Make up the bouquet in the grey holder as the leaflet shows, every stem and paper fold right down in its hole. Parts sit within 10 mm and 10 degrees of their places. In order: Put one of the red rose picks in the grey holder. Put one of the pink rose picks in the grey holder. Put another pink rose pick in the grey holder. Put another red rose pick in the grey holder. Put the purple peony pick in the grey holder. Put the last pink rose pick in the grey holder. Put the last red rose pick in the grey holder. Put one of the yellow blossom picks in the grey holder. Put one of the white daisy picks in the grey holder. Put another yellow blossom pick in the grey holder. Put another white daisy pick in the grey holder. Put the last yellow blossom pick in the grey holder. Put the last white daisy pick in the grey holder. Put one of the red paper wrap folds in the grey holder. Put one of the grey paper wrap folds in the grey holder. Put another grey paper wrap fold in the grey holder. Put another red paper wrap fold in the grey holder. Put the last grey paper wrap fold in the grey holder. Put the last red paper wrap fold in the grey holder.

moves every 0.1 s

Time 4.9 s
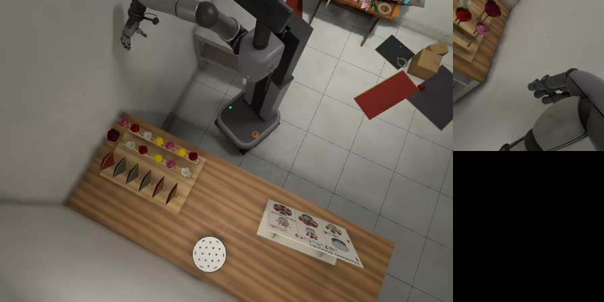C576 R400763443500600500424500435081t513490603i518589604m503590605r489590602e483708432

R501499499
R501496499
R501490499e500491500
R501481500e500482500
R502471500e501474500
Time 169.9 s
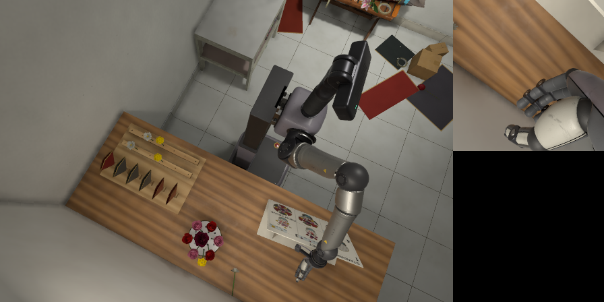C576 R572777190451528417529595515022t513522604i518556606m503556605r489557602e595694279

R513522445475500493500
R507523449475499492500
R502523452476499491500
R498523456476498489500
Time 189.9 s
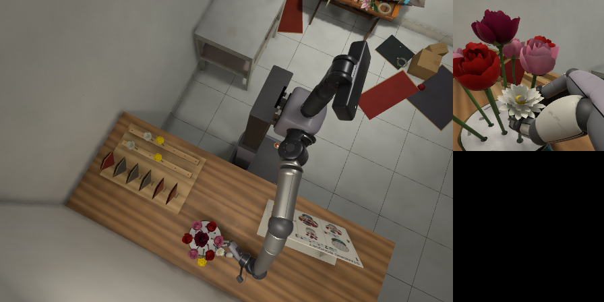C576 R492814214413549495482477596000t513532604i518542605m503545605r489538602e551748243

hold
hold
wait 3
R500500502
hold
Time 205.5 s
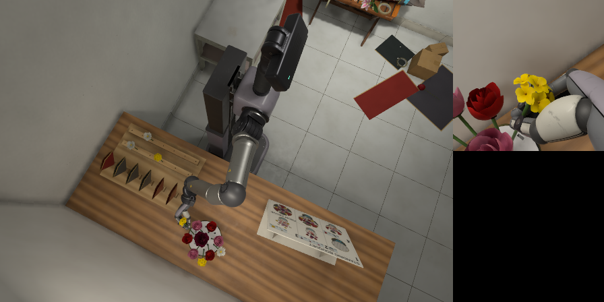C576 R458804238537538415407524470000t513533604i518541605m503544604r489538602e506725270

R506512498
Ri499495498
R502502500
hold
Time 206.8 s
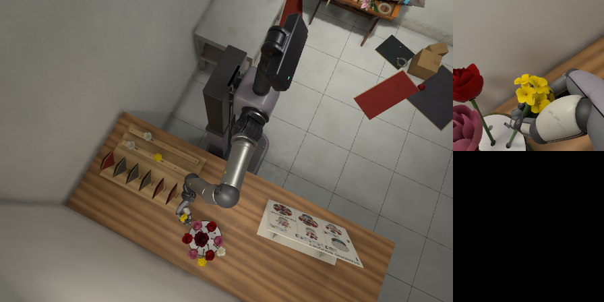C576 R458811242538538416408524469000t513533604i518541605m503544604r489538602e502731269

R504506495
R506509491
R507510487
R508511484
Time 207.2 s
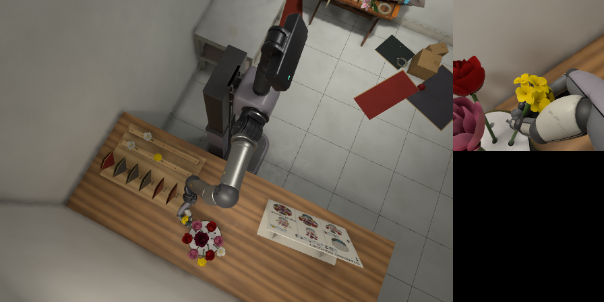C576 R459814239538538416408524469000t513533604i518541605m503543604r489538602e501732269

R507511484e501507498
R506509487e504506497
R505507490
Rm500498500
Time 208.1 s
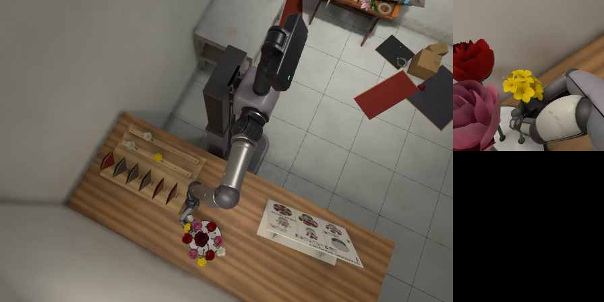C576 R461818234538538416408524469000t513532604i518541605m503543604r489538602e502734268

R500499502t500499500i500501500m500501500r500501500
R500498503t500498500i500503500m500502500r500503500
R498496507t500497500i500504500m500504500r500504500
R496494512t500496500i500505500m500505500r500505500
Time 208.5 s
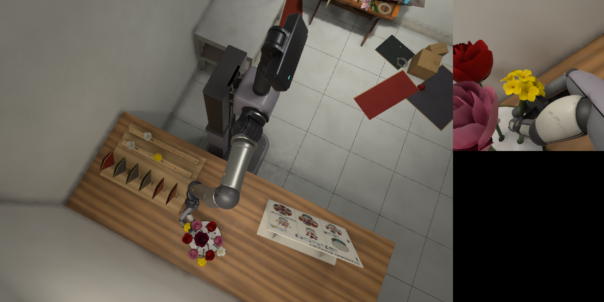C576 R461817235538538416408524469001t513530604i517543605m503545604r490540602e502734268

R492490520t500491500i500513500m500511501r499519501
R489486527t500493500r500517501
R485478531502502501500i500509500r500512500
R482469531504505501500
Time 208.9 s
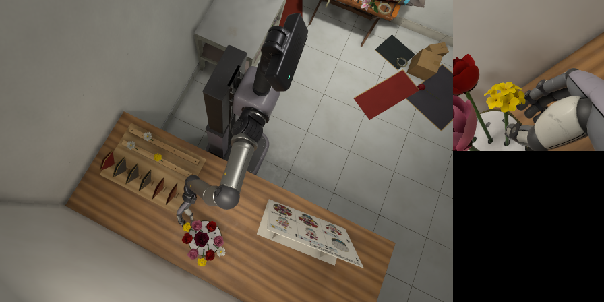C576 R458814242538539416408524470020t513523605i518555605m503555605r489557603e502734268

R477457530507508503500
R473449531510511504500
R469447532513514506500
R466449534514517507500
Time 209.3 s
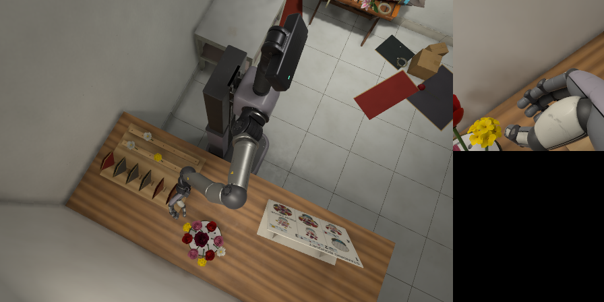C576 R449800252527548417404523482022t513522605i518556605m503556605r489557602e509728268

R465458537515518509500
R464469539515519510500
R465481541514519511500
R466492543514519512500
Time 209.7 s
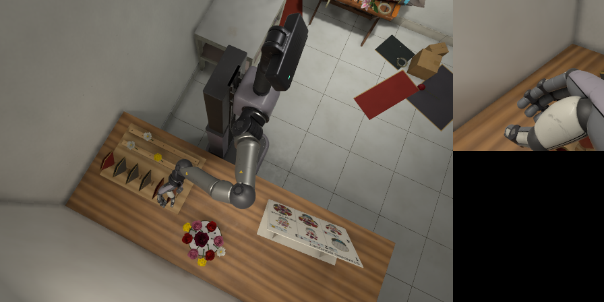C576 R437790264506563423401514504022t513522605i518556605m503556605r489557602e515725268

R469500543512519512500
R471505542512520513500
R474508540510520513500
R476509538509521514500
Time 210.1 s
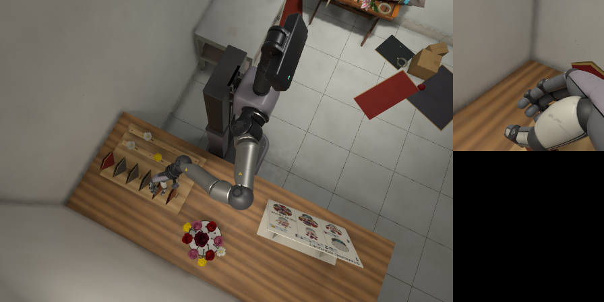C576 R426791277481572433403499526022t513522605i518556605m503556605r489557602e514729267

R479510537506521514500
R481510537505521515500
R484511536503522514500
R486511536501522514500
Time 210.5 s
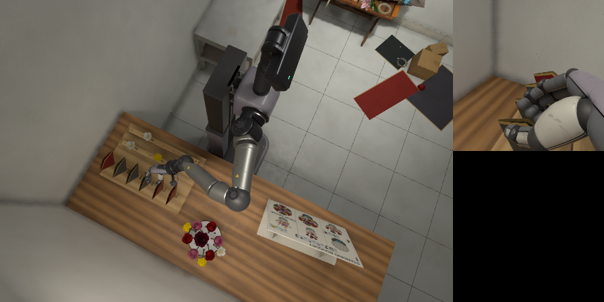C576 R418794289456570444413482546022t513522605i518556605m503556605r489557602e511734266

R489511536499523514500
R492512536498523513500
R495512537496523513500
R497514538495523512500
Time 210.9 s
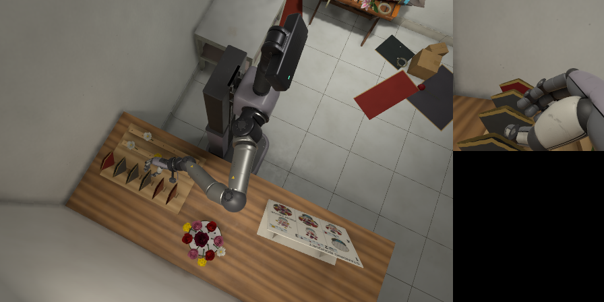C576 R414798300434561457430472566022t513522605i518556605m503556605r489557602e508740265

R500515540493523511500
R501517541492523510500
R504519544491523509500
R505522547491523509500
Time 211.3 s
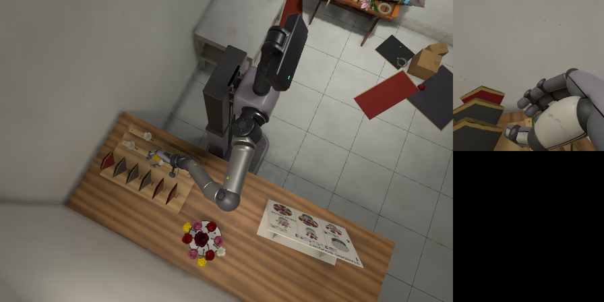C576 R413803313419550471452471583022t513522605i518556605m503556605r489557602e502745266

R506525551491523508500
R506528555490523507500
R506532558490523506500
R505536560491521505500
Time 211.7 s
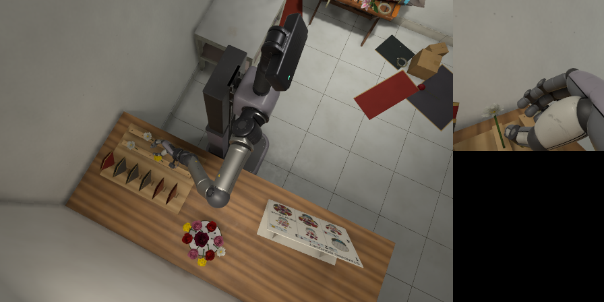C576 R414811330410541487477478595022t513522605i518556605m503556605r489557602e492752270

R502539557492519504500
R498540550493516503500
R490539537495511502500
R483537524
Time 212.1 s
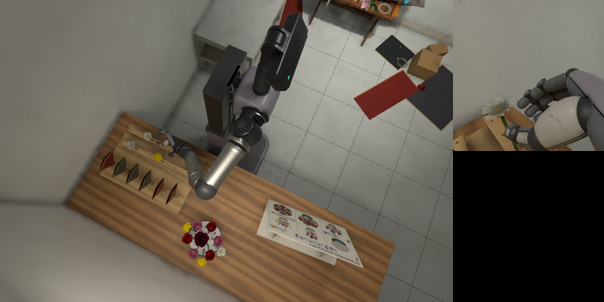C576 R413824347407537501495485599022t513522605i518556605m503556605r489557602e481761278

R477530513
R474523506e486519519
R477516503
R482510502
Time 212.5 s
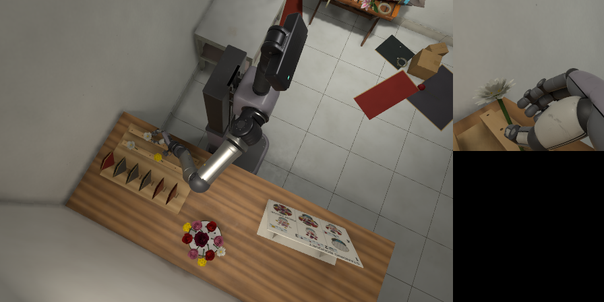C576 R405833350407537503498486599022t513522605i518556605m503556605r489557602e475767285

R490505501
R495502500
hold
hold
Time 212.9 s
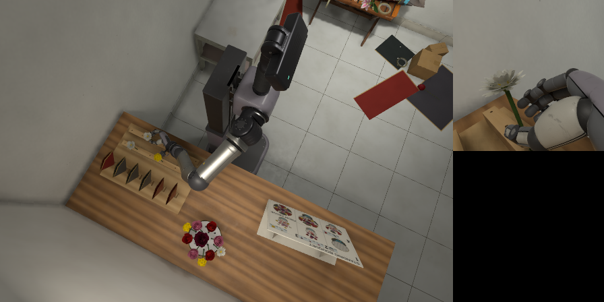C576 R402834350407537503498486599022t513522605i518556605m503556605r489557602e474769287

hold
R501499501
Rt500505500i500497500m500497500r500495500
Rt500506500i500496500m500496500
Rt500506500r500495500
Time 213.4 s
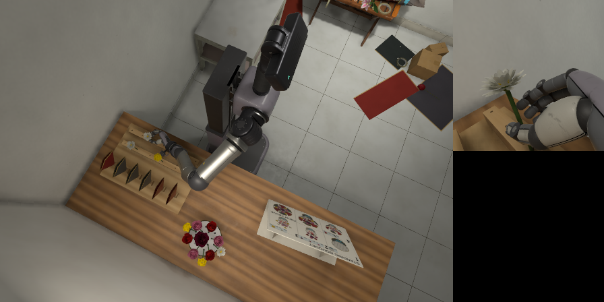C576 R402834350407537503497486599015t513526605i518554605m503553605r489553602e474769287

Rt500505500i500496500m500496500r500494500
Rt500505500i500496500m500496500r500494500
Rt500505500i500496500m500496500r500494500
Rt500505500i500496500m500496500r500494500
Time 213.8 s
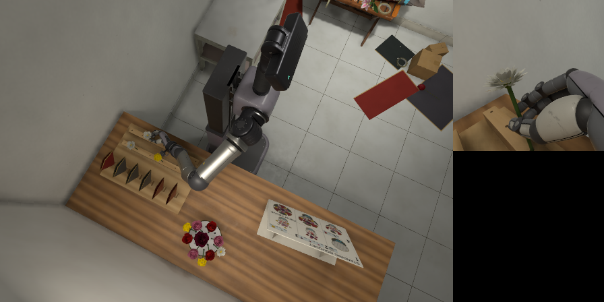C576 R402834350407537503497486599005t513532605i518549605m503549605r489547602e474769287

Rt500505500i500496500m500496500r500495500
Rt500505499i500496500m500496500
Rt500500499i500501500m500495500
Rt500504499i500498500m501500500r500499500
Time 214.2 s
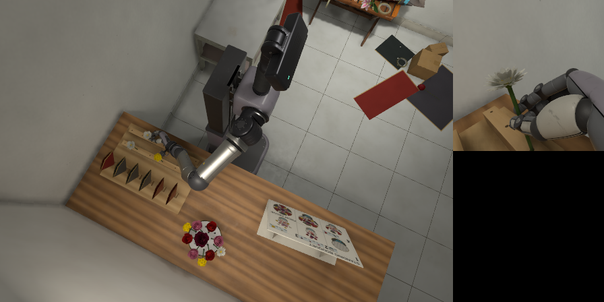C576 R402834350407537503497486599002t513533605i518548606m503546606r489543602e474769287

Rt500509497i500496498m501499499
Rt501512496i500494498
R501495500t501510497
R501490500t500509497m500497498r500499500
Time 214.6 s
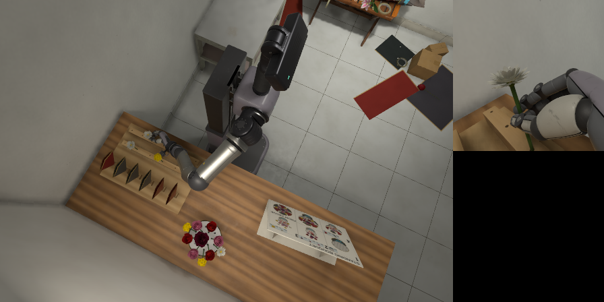C576 R402834350407537503497486599000t513535604i518547605m504547605r489542603e474769287

R501483501m500496498
R502478501t500508497
R502474501
R501474500
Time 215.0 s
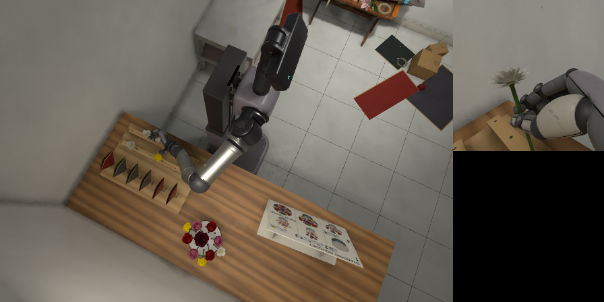C576 R402827350407537503497486599000t513535604i518546605m503547605r489541603e475766284

R501478500
R501484500
R501490501
hold
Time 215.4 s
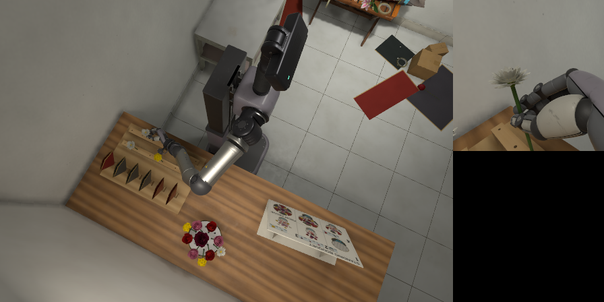C576 R402823350407537503497486599000t513536604i518546605m503547605r489541603e477763282

R501497501
hold
hold
R509493496499501500500
R517488491497501499500
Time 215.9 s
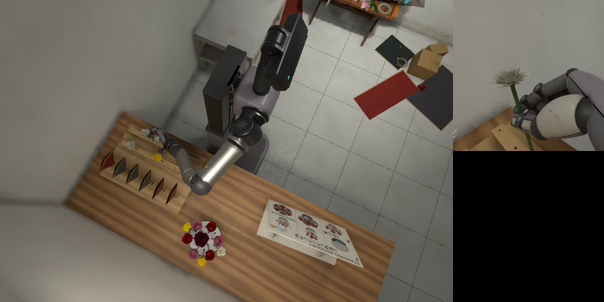C576 R403822350407537503498486599000t513536604i518546605m503547605r489541603e477762281

R528486482495500498500
R537486474493500496500
R545488464491500495500
R549488457489500494500
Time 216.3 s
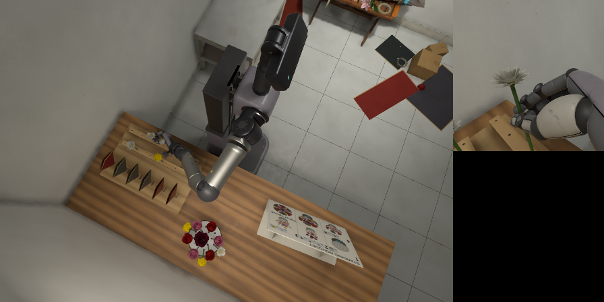C576 R412818342409540501497493600000t513536604i518546605m503546605r489541603e486756274

R550488451486500494500
R549489448484500493500
R548489446482500493500e560458485
R546489445481499494500e559454491
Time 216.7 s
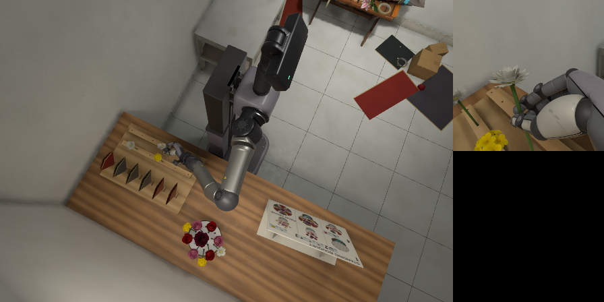C576 R428815326412546493497509600000t513536604i518546605m503546605r489541603e504744266

R545489443481498496500e557456498
R543489443483496499500
R542489442485493503500
R542489441488490506500
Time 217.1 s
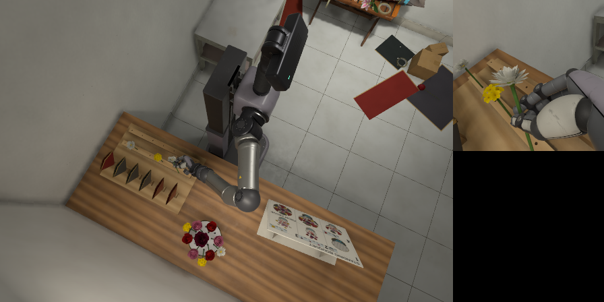C576 R442812307413546481494528596000t513536604i518546605m503546605r489541603e522731266

R541490441492488509500
R541490441496486512500
R540491441499485513500
R540491440500485514500
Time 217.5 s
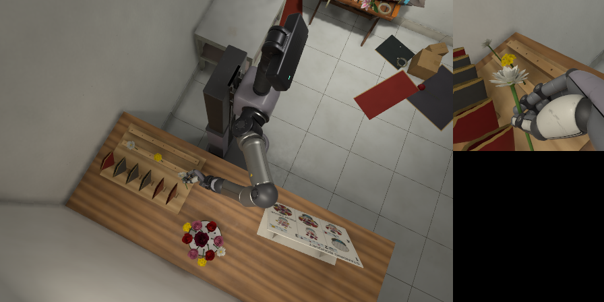C576 R454808288413535466477533592000t513536604i518546605m503546605r489541603e535724269

R539491440501485513500
R539490440502486512500
R538490441503488510500
R536491443502490509500
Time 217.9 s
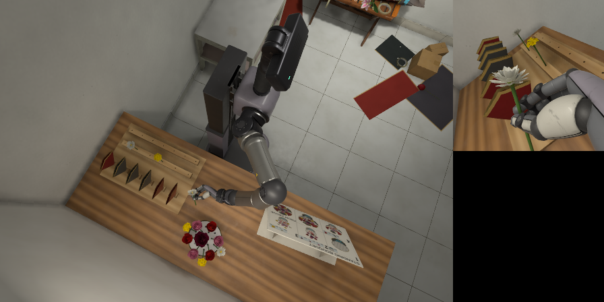C576 R466805268415524453459527587000t513536604i518546605m503546605r489541603e542723271

R533492447502492507500
R528495453501494505500
R522500461
R516505469t501507498m500496498
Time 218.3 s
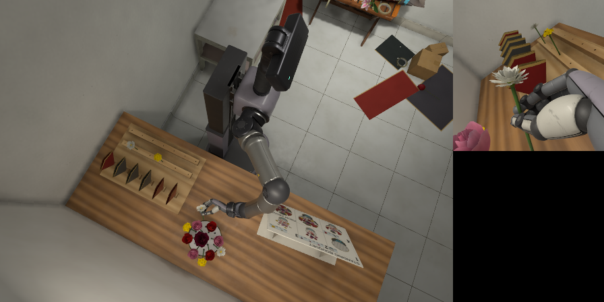C576 R476803252417519447451522585000t513536604i518546605m503546605r489541603e543723272

R510509479
R505511487
R502509494
hold
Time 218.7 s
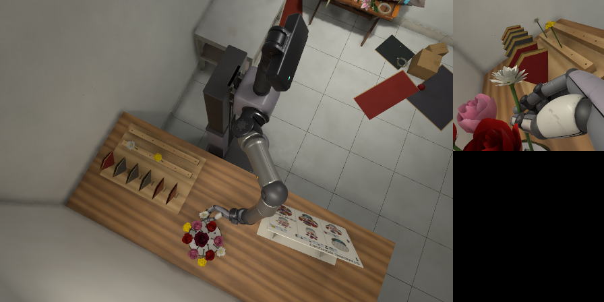C576 R478807246417519447451522584000t513536605i518546605m503546604r489541603e543727270

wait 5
R500499501
R499499501
hold
hold
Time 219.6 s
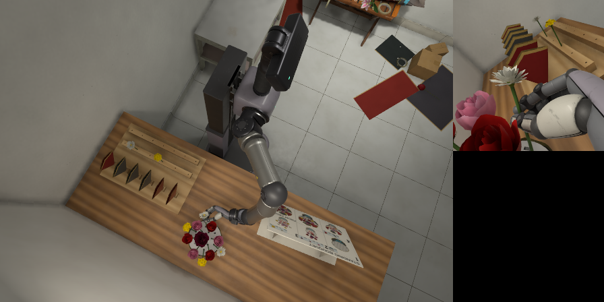C576 R478807246418519447451522584000t513536605i518546605m503546604r489541603e542727270

hold
R498501502
R497504503
R497504503
R498503502
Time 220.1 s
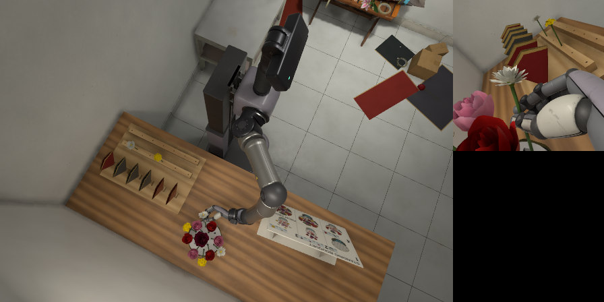C576 R477808246418519447451522584000t513536605i518546605m503546604r489541603e542728269

R499504500
R500506498
R500508496
R501510495
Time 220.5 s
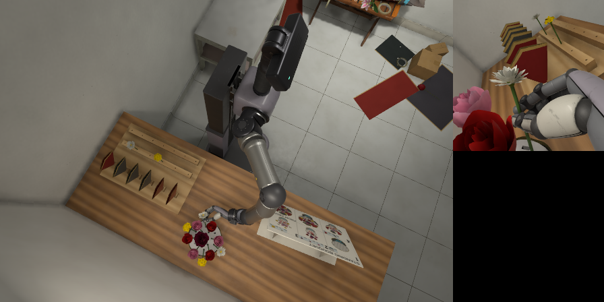C576 R477810246418519447451522584000t513536605i518546605m503546604r489541603e542730269

R501512494
R502515493
R502516492
R502516492
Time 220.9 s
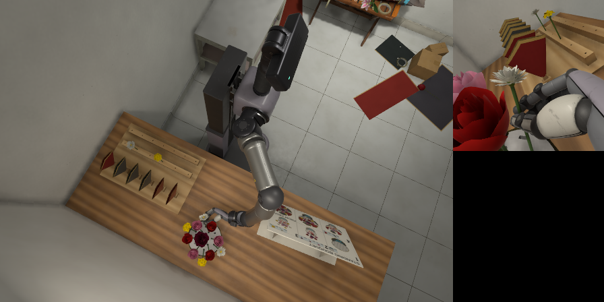C576 R478815243418519447451522584000t513536605i518546605m503546604r489541603e541735267

R502512494
R501509496
hold
hold
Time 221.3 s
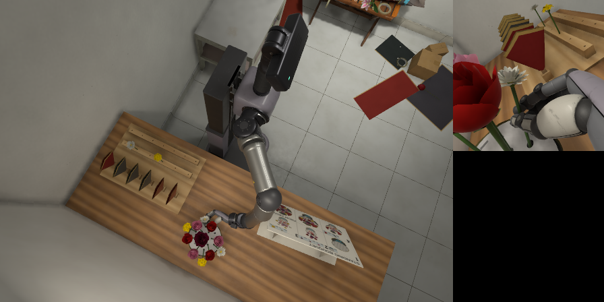C576 R478818241417519447451522584000t514536605i518546605m503546604r489541603e540738266

hold
hold
R501500500t500504499i500498500m500498500
R502500501t499500500i500499500m500499500
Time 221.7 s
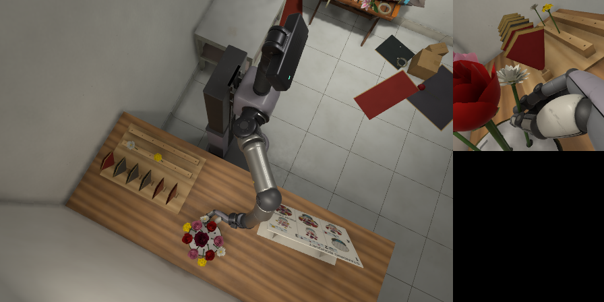C576 R478818241418519447451522584000t514536605i518546605m503546605r489541603e540738266

R502499501t500498500i500501500m500502500r500502500
R503499502t500497500i500503500m500503500r500503500
R505498504t500496500i500504500m500504500r500505500
R509496508t500491500i500508500m500508500r500513500
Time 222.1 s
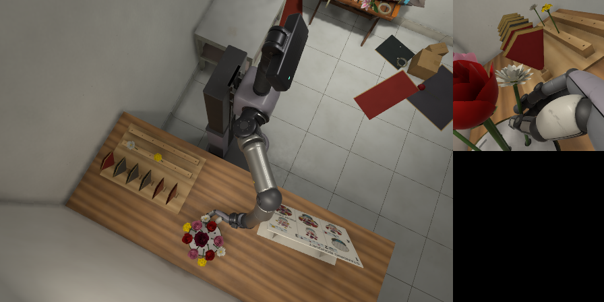C576 R479818242418519447451522584004t514533605i518549605m503549605r489544602e540738266

R516493513t499489500i500508500m500508500r500511500
R523491517
R529487520i499503500r500505500
R530482520
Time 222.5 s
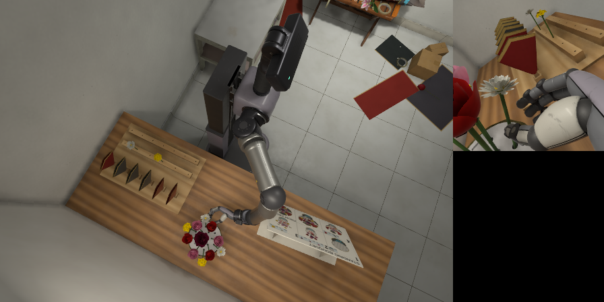C576 R485816246418519447451522584021t513522605i518556605m503556605r489555602e544735268

R524473517
R517464513
R509458508
R505458505
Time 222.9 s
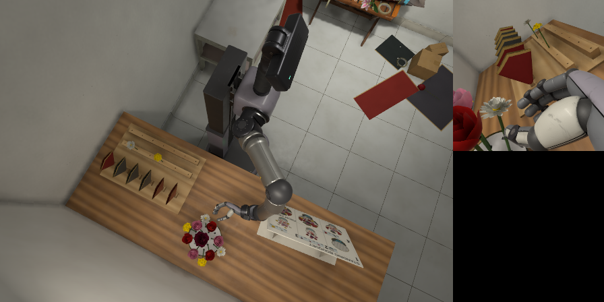C576 R491807250418519446451522584022t513522605i517556605m503557605r489557602e546725272

R502462503
R500469502
R500479501
hold
